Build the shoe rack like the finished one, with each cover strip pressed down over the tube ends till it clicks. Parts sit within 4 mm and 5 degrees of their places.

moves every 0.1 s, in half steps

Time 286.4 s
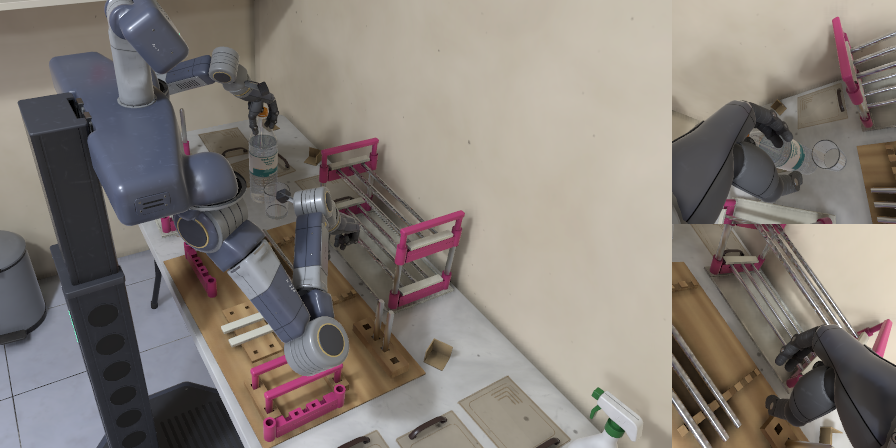C537 R511731525501600501556498583038t515521624i524573626m507574625r490541566l478539559e501709428 L460699613500600501441501419038t515480624i524427625m507427625r490460566l478461559e379677620

R575504418500528500500e458496439 L567524416500528500500e585502517
R575504418498528499500e459494446 L569524417498528499500e591502513
R572504419500526500500e461494456 L569524417498526499500e596502507
R572506419500526500500e465494462 L569524417500524500500e599502499
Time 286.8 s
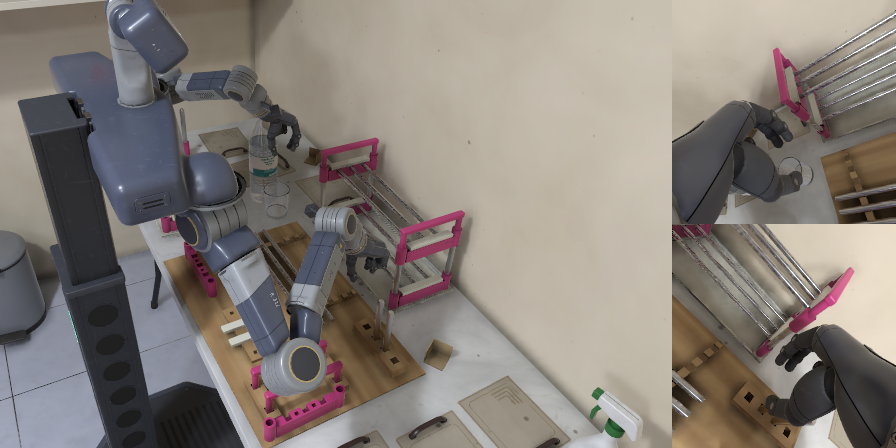C537 R528732508501600501572499570038t515521624i524573626m507574625r490541566l478539559e492708416 L475704595500600500425501434038t515480624i524427625m507427625r490460566l478461559e399678623

R572510421500528500500e468496470 L567524416500522500500e598502492
R568516423498526499500 L563524421498520499500e593500483
R550526444498518499500 L551520437498514499500
R528532467500512500500 L536512455500510500500
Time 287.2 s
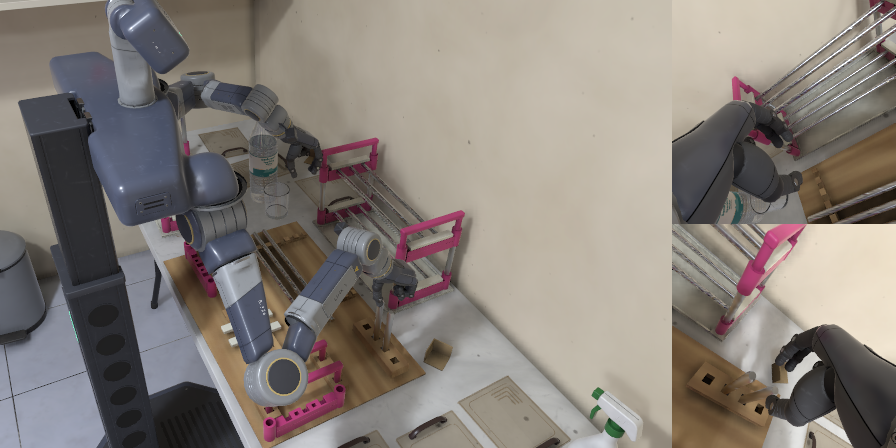C537 R544736490500600500584500554038t515521624i524573626m507574625r490541566l478539559e485708410 L491710576500600500415500447038t515480624i524427625m507427625r490460566l478461559e418678620

R511522485 L517506477
L501502494499502497500
L496498500
hold
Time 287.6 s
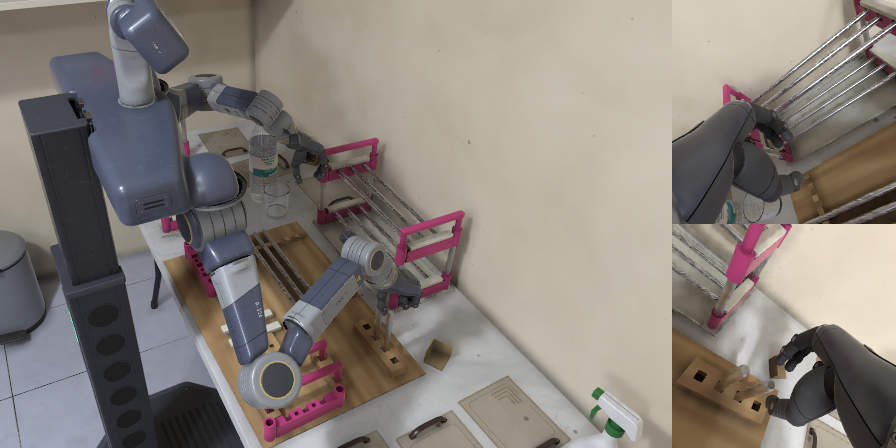C537 R546739488500600501586500552038t515521624i524573626m507574625r490541566l478539559e483709410 L494711573500600500414500449038t515480624i524427625m507427625r490460566l478461559e422678619

hold
hold
R499498502 L497500503
R498498504 L496502505
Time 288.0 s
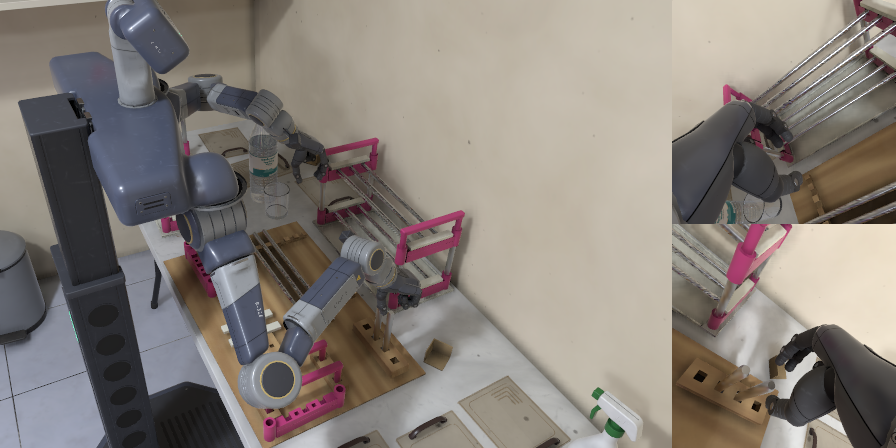C537 R546739488500600500586500552038t515521624i524573626m507574625r490541566l478539559e483709410 L494711573501600500414500449038t515480624i524427625m507427625r490460566l478461559e421679619

hold
hold
L498498499
hold
R495508497t500508500i500490500m500491500
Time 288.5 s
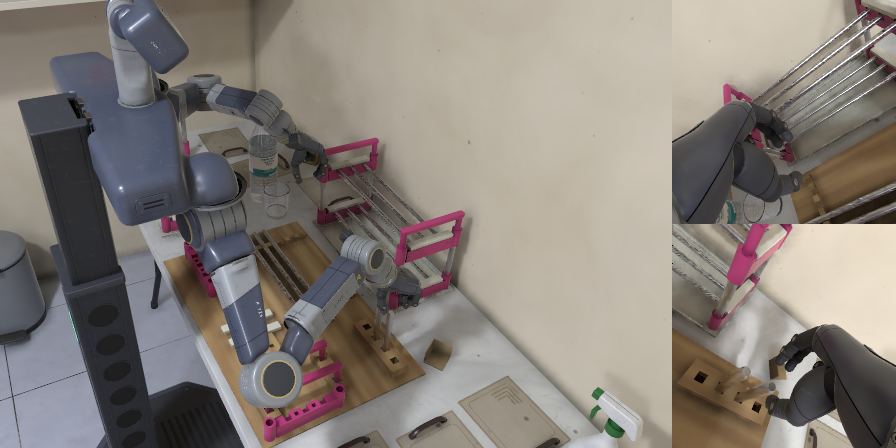C537 R546739489500600500586500552038t515521624i524573626m507574625r490541566l478539559e483709410 L493711574501600500414500449038t515480624i524427625m507427625r490460566l478461559e421679619

R489526495t500512500i500487500m500488500
R489548495499502502500t500511500i500486500m500488500
R495572498t500510500i500493500m500494500
R496580498t500503500i500495500m500494500
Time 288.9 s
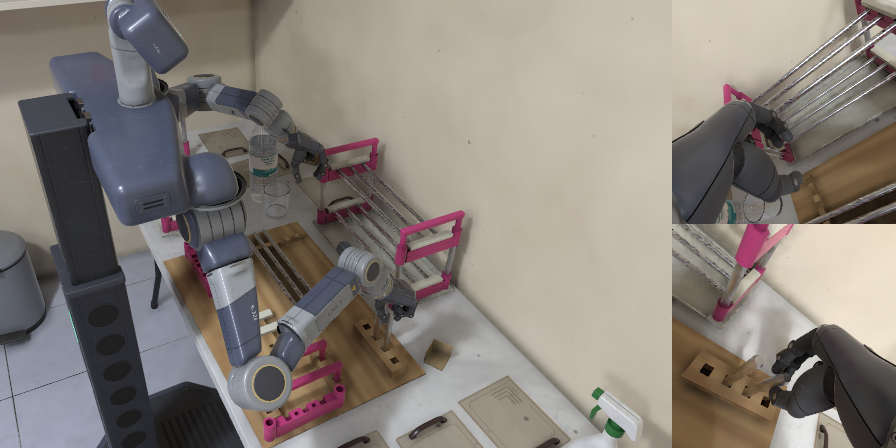C537 R545747488499600500586500551014t515532624i524560626m507562626r490541566l478539559e478714412 L493711574501600500414500449038t515480624i524427625m507427625r490460566l478461559e421679619

R498568499t500503500i500497499e475516506
R498548499t500501499i499497499m499498499e487508505
R497530501t501507497i499496498m499498498r500500499l501500499e492506503
R498516499t501512496i499495498m499496497r500500497l501500497
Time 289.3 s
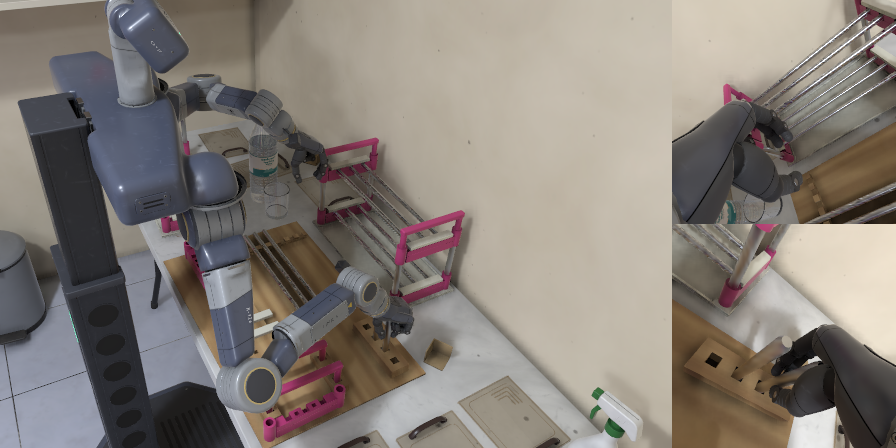C537 R545761488499600500586500551009t515533624i524557625m506559625r490541566l478539559e474716413 L493711574501600500414500449038t515480624i524427625m507427625r490460566l478461559e421679619

Rm500496498
Rr500500497
Rr500500497l501500498
Rt500509497l501501498
Rr500500497l500500498
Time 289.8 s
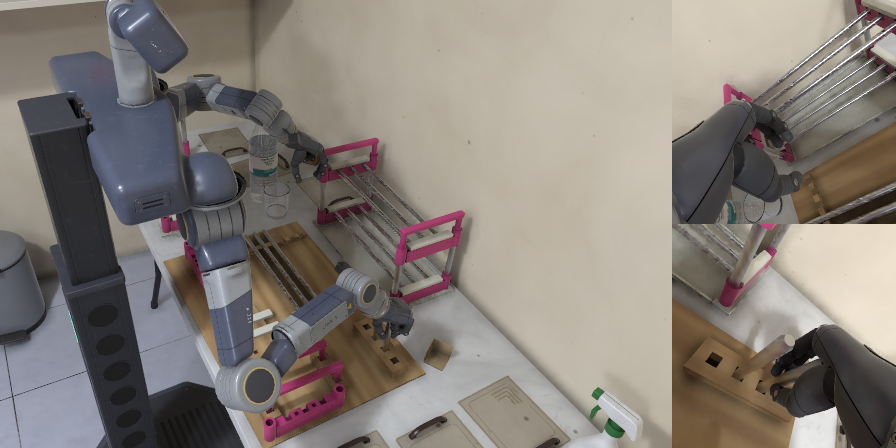C537 R545761488500600500586500551008t515535624i524556625m506559625r490541561l479540555e474716413 L493711574501600500414500449038t515480624i524427625m507427625r490460566l478461559e421679619

Rl500500498
Rr500501497l500500498
L506502487
L518508464
R498492499r499501498l500501499 L533516443
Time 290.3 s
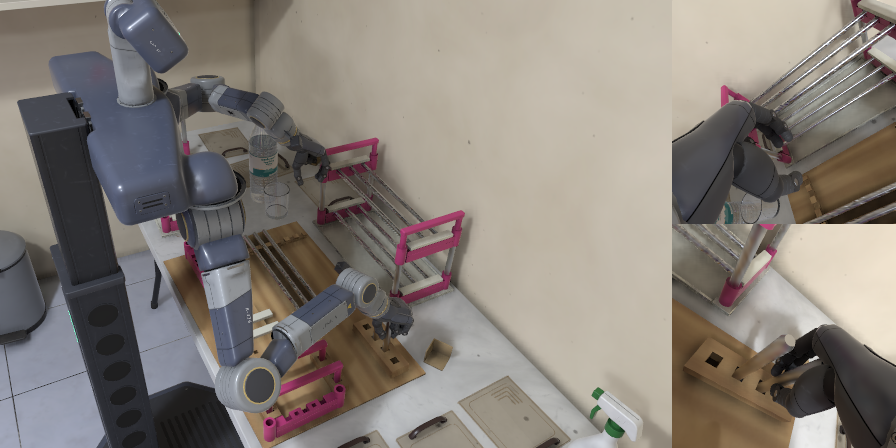C537 R545761488500600500586500551008t515535623i524556625m506559625r490541558l479540553e474716413 L495712571501600500414500449038t515480624i524427625m507427625r490460566l478461559e425679618

R498470499 L544522423e587500459
R500450496 L550526411e595498447
R501440487500496500500m500495498r500501499l500501499 L550526406500500500500e593502437
R507440470500492500500 L549526408e586504427
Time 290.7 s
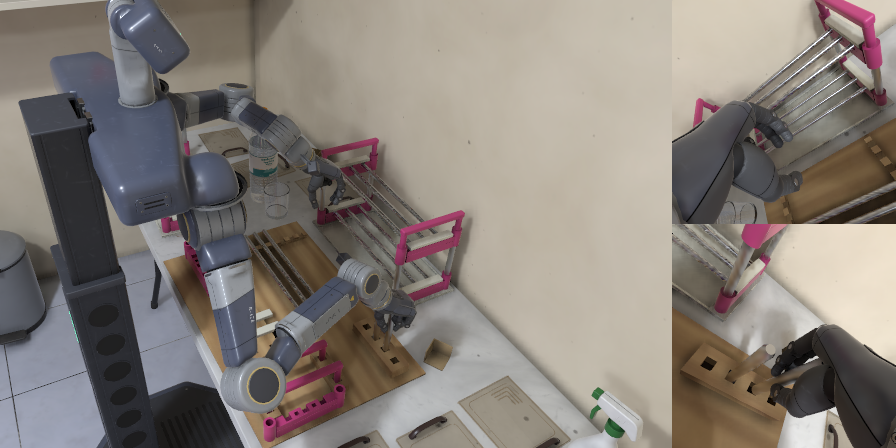C537 R545753487499600500586501552008t515535623i524556625m506559625r490542556l478541551e476713411 L506718553500600500414500449038t515480624i524427625m507427625r490460566l478461559e445679607

R517444444500484500500 L549524408
R524446423500478500500 L551524409
R528448410500476500500 L551526409e560506417
R528450405500476500500 L550526411e554498417
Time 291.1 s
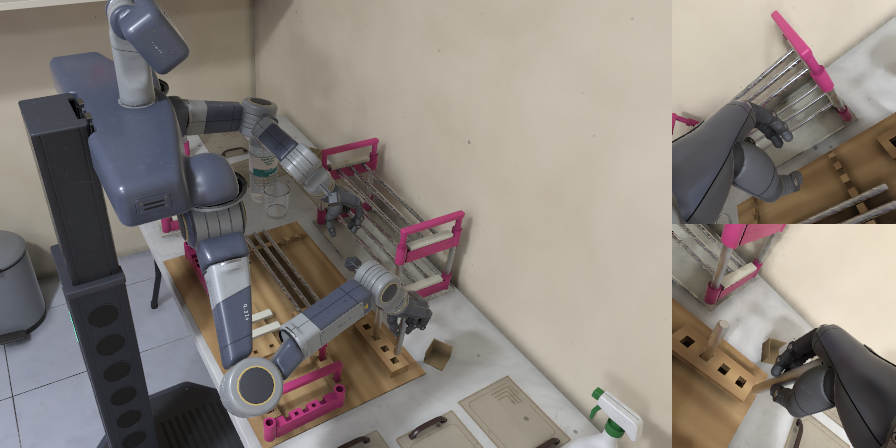C537 R550741471499600500577501564008t515535623i524556625m506559625r490543556l478542551e476702401 L518724532500600500414500449038t515480624i524427625m507427625r490460566l478461559e460681589

R527450407500476500500 L549524412
R528448410500474500500 L550524411
R528448410500474500500 L550526411
R528450410500474500500 L549526412e528496401
